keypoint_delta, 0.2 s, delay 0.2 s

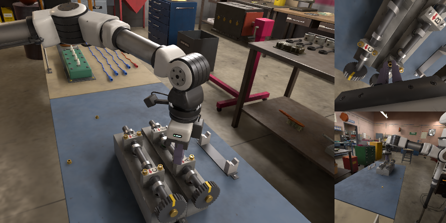R 53 399 439, 0 100 1, 25 -1 97, 9. Base. Camera 530, 3 52 85, 100 -6 0

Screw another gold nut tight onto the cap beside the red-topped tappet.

R500502500489500521511500479 B500500500
